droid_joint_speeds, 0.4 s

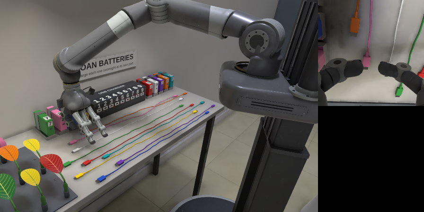R joints 22 78 54 78 136 -70 86, 677 109 55, -6 3 -100, -91 40 7, 22, tips 0 -24 158, 30 125 156, 0 21 160, -30 125 156. Torso joints 863. Base. Camera 223 848 608, 16 -88 -46, -97 -22 8

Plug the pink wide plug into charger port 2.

[-0.04, 0.17, -0.05, -0.09, -0.14, 0.10, -0.03, 0.85, 0.000, 0.000, 0.000, 0.000, 0.000, 0.000, 0.000, 0.000, 0.000, 0.000, 0.000, 0.000, 0.001, 0.000, 0.000, 0.000]
